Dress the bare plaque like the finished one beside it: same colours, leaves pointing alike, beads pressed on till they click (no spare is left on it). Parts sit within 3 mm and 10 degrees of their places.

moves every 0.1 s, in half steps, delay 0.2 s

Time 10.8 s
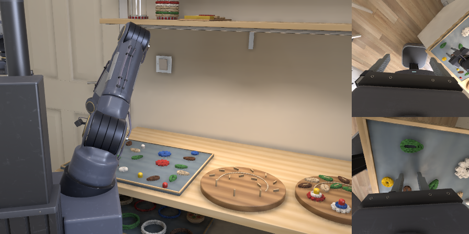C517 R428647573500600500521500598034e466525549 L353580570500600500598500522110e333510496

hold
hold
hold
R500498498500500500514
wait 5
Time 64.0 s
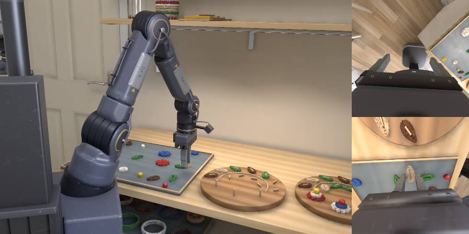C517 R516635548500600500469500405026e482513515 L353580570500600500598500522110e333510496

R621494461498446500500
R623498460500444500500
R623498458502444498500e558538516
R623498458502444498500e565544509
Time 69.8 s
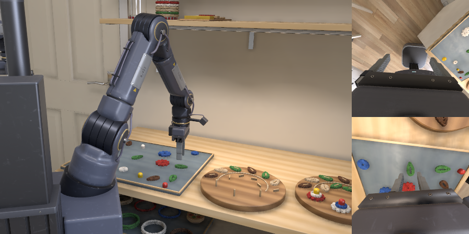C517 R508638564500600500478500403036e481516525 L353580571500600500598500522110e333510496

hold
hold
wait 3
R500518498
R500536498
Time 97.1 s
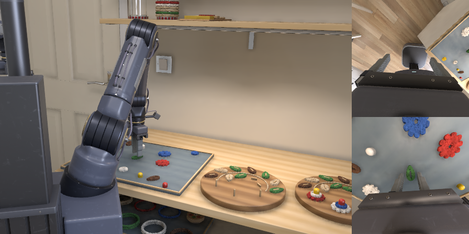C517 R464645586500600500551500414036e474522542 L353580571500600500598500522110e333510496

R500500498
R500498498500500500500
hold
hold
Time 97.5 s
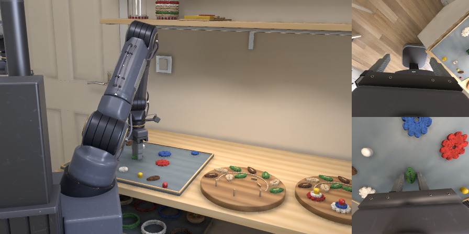C517 R464647586500600500551500414027e473523543 L353580570500600500598500522110e333510496

hold
R500478498500500500494
R503456495500496500500
R526434485500484500500
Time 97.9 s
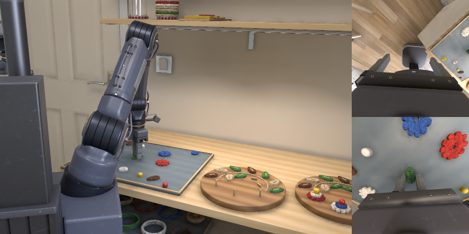C517 R464647586500600500551500414026e473523544 L353580570500600500598500522110e333510496

R554428470500470500500
R581446455500452500500
R601474448500440500500
R610490444500436500500
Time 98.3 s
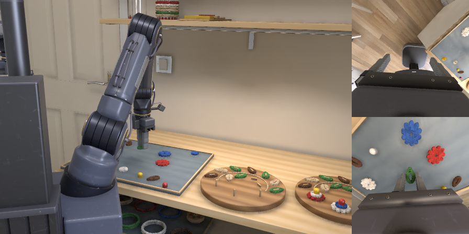C517 R472633582500600501564500424026e477517531 L353580570500600500598500522110e333510496

R612498442500432500500
R610500442500432498500
R610498442500432498500
R612498442500432498500
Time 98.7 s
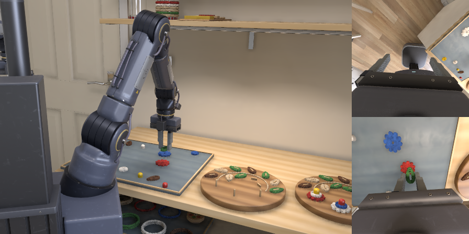C517 R498632569499600500595501468026e483515518 L353580570500600500598500522110e333510496

R610498444500434498500
R612498442500432500500
R612498442500432500500
R608500443500434498500
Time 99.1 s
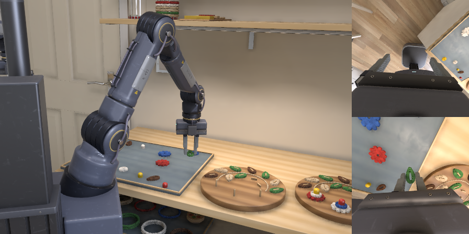C517 R523631557499600500599501517026e488516515 L353580570500600500598500522110e333510496

R610500442500432498500
R610498442500432498500
R610498442500432498500
R606502443500434500500
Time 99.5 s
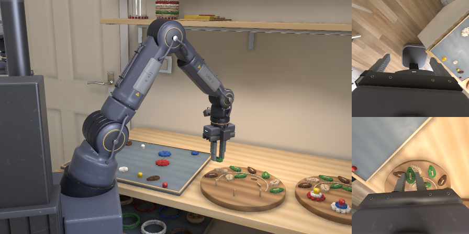C517 R544632546499600500582501557026e493520516 L353580571500600500598500522110e333510496

R597510449502440500500
R578524458502452498500
R550534473500468498500
R524534486500484498500
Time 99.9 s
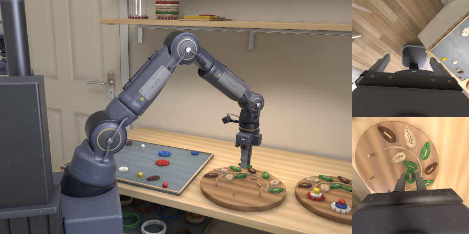C517 R567634535499600500548500587026e505528515 L353580571500600500598500522110e333510496

R507526495
R498512498500498500500
hold
hold
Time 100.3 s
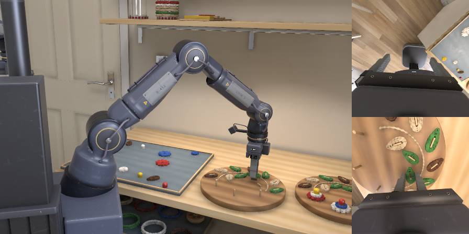C517 R571640532500600500539500592026e512535514 L353580570500600500598500522110e333510496

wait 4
R500500498
R500502500500496500500
R500504500500494500500
R500506498
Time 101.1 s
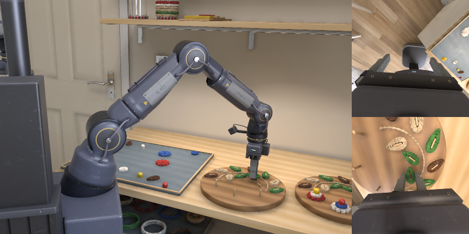C517 R571641533500600500538501592026e512535514 L353580570500600500598500522110e333510496

R500506498
R500506498
R500506498
R500508498
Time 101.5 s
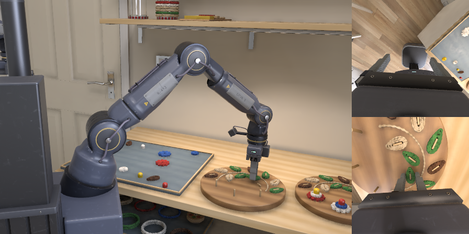C517 R572642533499600500536501593026e512536514 L353580570500600500598500522110e333510496

R498506498
hold
hold
R500500498500500500510
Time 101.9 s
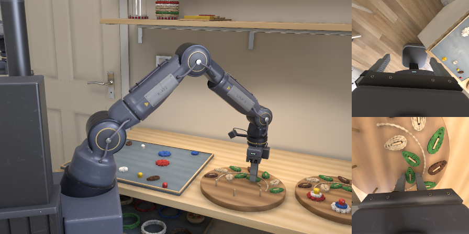C517 R572644533500600500536500593026e513537515 L353580570500600500598500522110e333510496

R500500498500500500503
R498490498
R498470498
R482450501502512498500
R451438500502536498500
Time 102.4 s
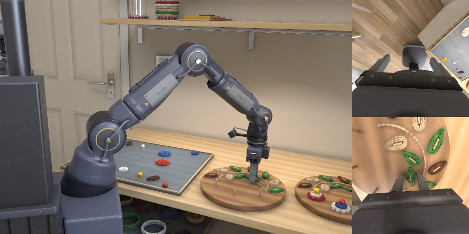C517 R571643533499600499536501593029e513536515 L353580570500600500598500522110e333510496

R423448501500556500507
R407472504500568500500
R399490505500574502500
R399496503500576502500
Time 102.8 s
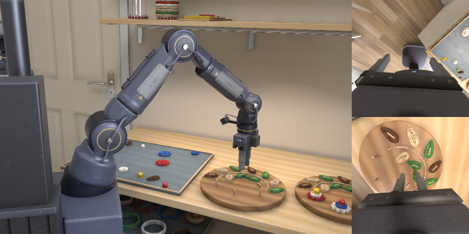C517 R560632533501600500562500578029e503526514 L353580570500600500598500522110e333510496

R399498503500576500500
R397498504500576500500
R395498506500578502500
R397498506500578502500
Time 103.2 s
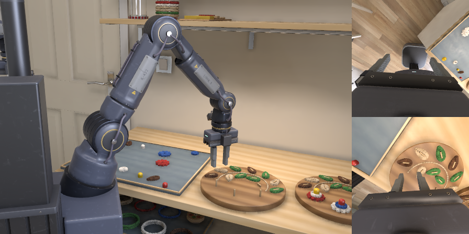C517 R535632535501600500596499526036e488515511 L353580571500600500598500522110e333510496

R399498503500576500500
R399498503500576500500
R399498503500576502500
R397500504500578502500
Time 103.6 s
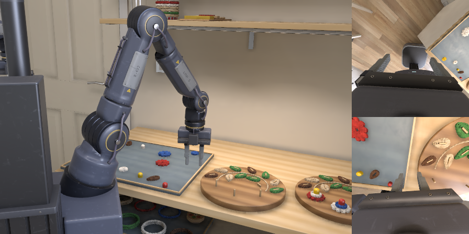C517 R514632536501600500596499470036e478510504 L353580570500600500598500522110e333510496

R401500505500576502500
R403502505500574500500
R416510505500564500500
R438524503500550502500
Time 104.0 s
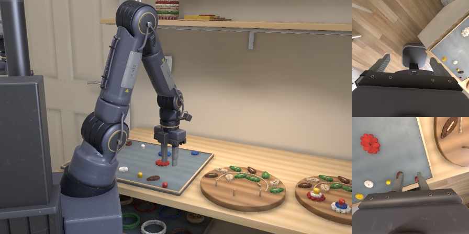C517 R492632537501600500565499424036e473508497 L353580570500600500598500522110e333510496

R462530501500532502500
R484528499500514502500
R496518499
hold
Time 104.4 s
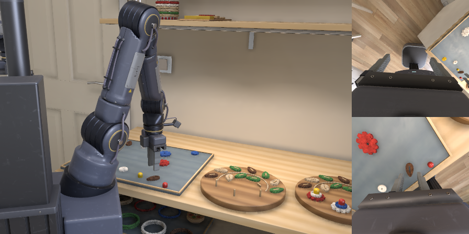C517 R483638538500600499545500411036e477510502 L353580571500600500598500522110e333510496

hold
hold
hold
hold
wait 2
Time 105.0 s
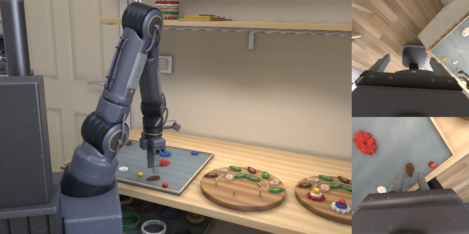C517 R483639538500600500545500410036e478510503 L353580570500600500598500522110e333510496

R500518498
R498536500
R498538500
R498530498e530518531
R499516496e521512517
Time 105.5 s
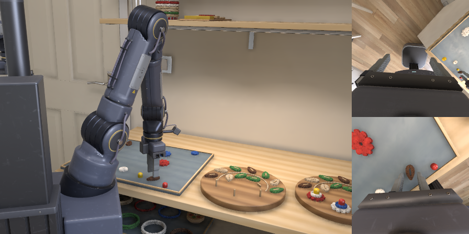C517 R483644538500600500545500410036e481512508 L353580570500600500598500522110e333510496

R500506498502500500486
hold
hold
R500498498
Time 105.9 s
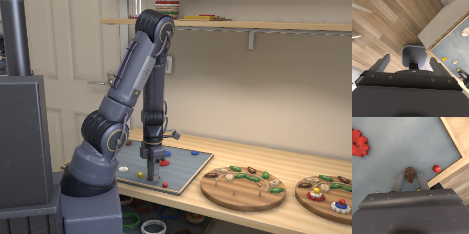C517 R482647538500600500545500411036e486514512 L353580570500600500598500522110e333510496

hold
hold
R500498498500500500494
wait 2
R500480498
R506458497500502498500
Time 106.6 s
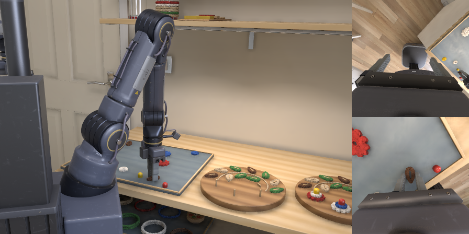C517 R482647538500600500545500411026e485514512 L353580571500600500598500522110e333510496

R531436491500516498500
R558428486500532500500
R586446483500550502500
R608474479500560502500
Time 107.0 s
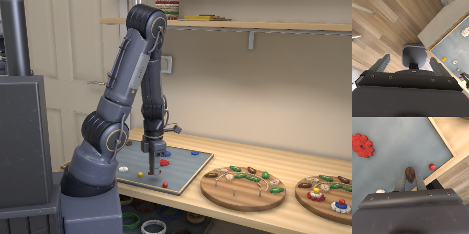C517 R487637537501600500537500407026e474508500 L353580570500600500598500522110e333510496

R619492475500564500500
R623498474500566498500
R625500474500568498500
R623500474498570498500
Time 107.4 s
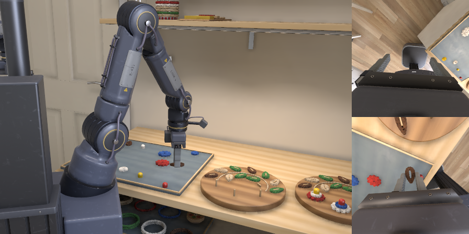C517 R507632533499600500500500400026e475509501 L353580570500600500598500522110e333510496

R623500474500568498500
R619498475500566498500
R623498474500568500500
R620500477500566500500
